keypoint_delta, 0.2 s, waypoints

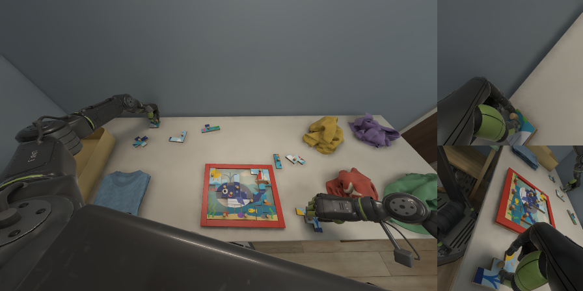R 334 559 94, 0 100 0, -97 0 26, 14, tips 15 26 124, 15 68 126, 7 44 74, -10 40 66, -22 39 59. L -349 579 597, 0 100 1, -30 1 -95, 3, tips 15 -34 125, 16 -59 126, 6 -44 74, -10 -40 66, -22 -39 59. Base. Camera 605, 0 81 59, 100 0 0

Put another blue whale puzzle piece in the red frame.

R500501498504500502496500504t500499500i500500499m500500500r500500500l500500499 L499499500501499503498500495t500495500i501505500m500500499r500500500l501500500 B500500500
